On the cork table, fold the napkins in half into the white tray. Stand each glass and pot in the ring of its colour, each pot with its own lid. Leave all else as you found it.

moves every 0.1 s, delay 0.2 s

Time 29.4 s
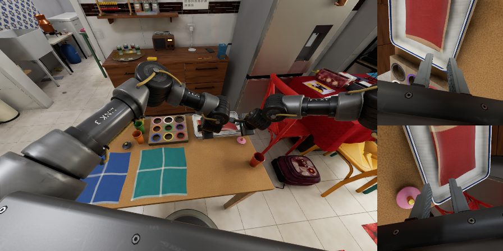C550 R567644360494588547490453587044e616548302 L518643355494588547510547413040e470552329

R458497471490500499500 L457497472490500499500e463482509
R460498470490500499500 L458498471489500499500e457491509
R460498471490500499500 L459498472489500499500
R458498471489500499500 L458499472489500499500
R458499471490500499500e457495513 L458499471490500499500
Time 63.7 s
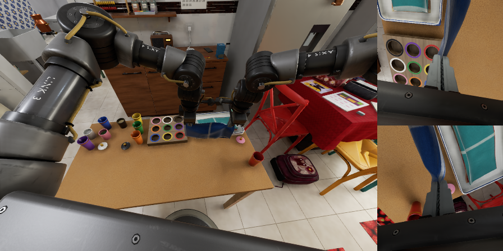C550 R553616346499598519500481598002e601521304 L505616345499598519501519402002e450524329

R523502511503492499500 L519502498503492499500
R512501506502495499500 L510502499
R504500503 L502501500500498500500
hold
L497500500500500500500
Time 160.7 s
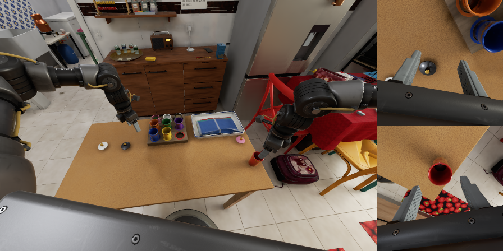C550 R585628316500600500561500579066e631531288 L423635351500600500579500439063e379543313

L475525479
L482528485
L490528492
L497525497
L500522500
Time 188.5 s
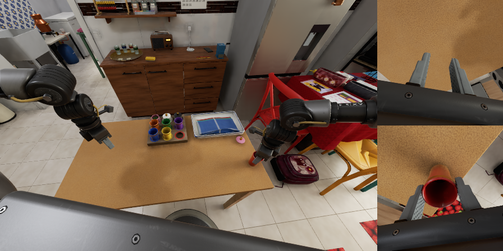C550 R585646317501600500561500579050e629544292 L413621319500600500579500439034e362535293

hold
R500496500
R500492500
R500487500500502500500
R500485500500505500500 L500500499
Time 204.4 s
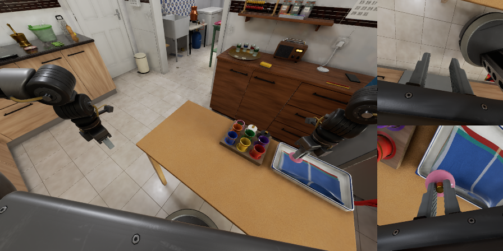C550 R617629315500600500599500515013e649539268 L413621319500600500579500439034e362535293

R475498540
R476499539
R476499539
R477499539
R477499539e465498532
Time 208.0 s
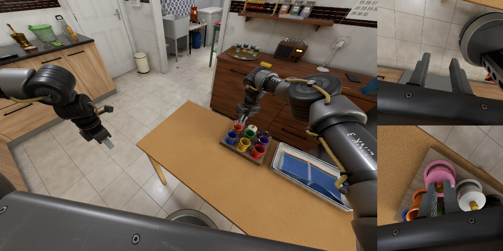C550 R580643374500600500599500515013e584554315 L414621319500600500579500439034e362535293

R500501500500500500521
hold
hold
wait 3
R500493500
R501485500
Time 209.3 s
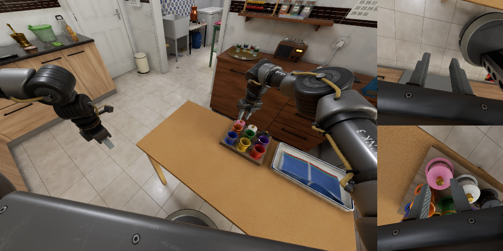C550 R580633374500600500599500515034e587546314 L414621319500600500579500439034e362535293

R512481468e548474481
R515488458e554479476
R516493454e551481473
R515496453e545483472
R514497453e541486471
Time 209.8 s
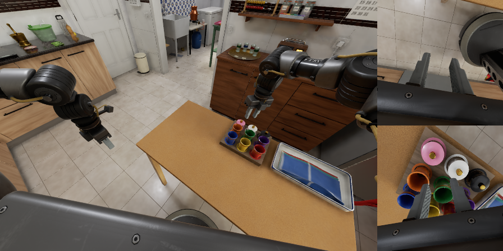C550 R585622360500600501599500515034e609534304 L413621319500600500579500439034e362535293

R514497453
R516497453
R516497453
R516497453
R515496453
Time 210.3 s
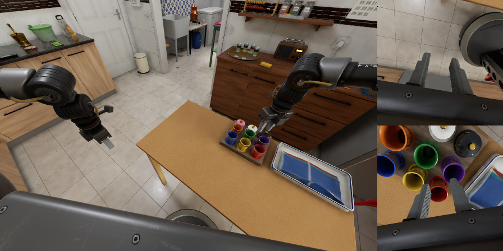C550 R593621336500600501599500515034e630530289 L414621319500600500579500439034e362535293

R515496453
R516496454
R516497454e523498465
R516497454e521494463
R514497455e518492463
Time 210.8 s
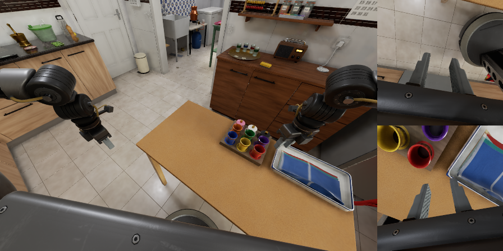C550 R601618312500600501599500515034e645530271 L414621319500600500579500439034e362535293

R511497462
R508498473
R505499486
hold
hold
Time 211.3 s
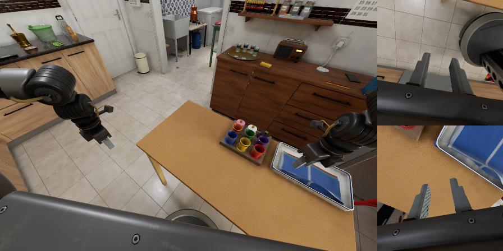C550 R607617294500600501599500515034e652529257 L414621319500600500579500439034e362535293

hold
hold
R503499495500500500540 L500500500500500500540
R505499489500500500540 L500500500500500500540
R508498483500500500540 L500500500500500500540
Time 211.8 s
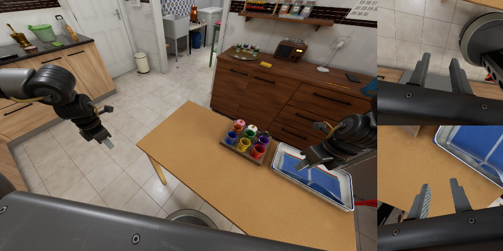C550 R608617293500600500599500515034e652529256 L414621319500600500579500439034e362535293

R511497478500500500540 L500499499500500500540
R512497476500500500540 L500499499500500500540
R512497475500500500540 L500500499500500500540
R512497476500500500528 L500500500500500500528
R512497477e506506471
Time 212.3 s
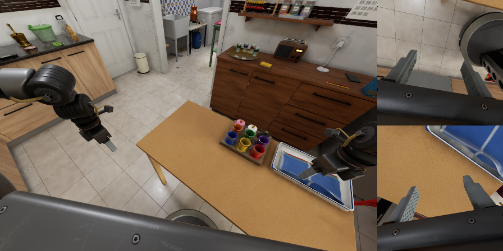C550 R613616283500600500599500515089e657533243 L413621319500600500579500439089e362535293

R510498482e502492476
R507498486e497482483 L500500500
R504498492e497484490
hold
hold
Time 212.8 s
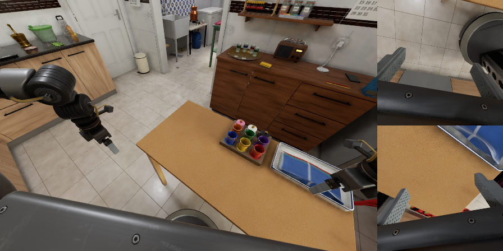C550 R618615274500600501599500515110e659531231 L413621319500600500579500439110e362535293

hold
hold
hold
hold
R500500500
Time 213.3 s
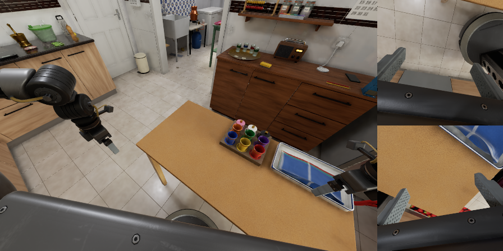C550 R618615273500600500599500515110e658530231 L413621319500600500579500439110e362535293

hold
hold
hold
hold
hold
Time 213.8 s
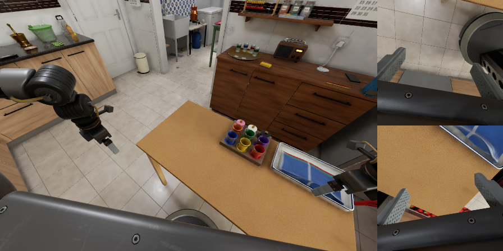C550 R618615273500600500599500515110e658530231 L413621319500600500579500439110e362535293

hold
hold
hold
hold
hold
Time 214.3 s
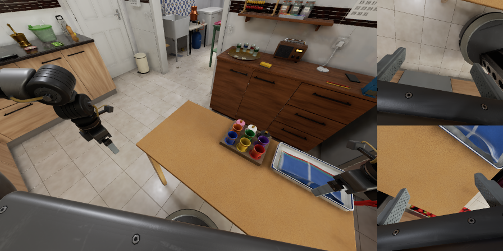C550 R618615273500600500599500515110e659530231 L413621319500600500579500439110e362535293

done
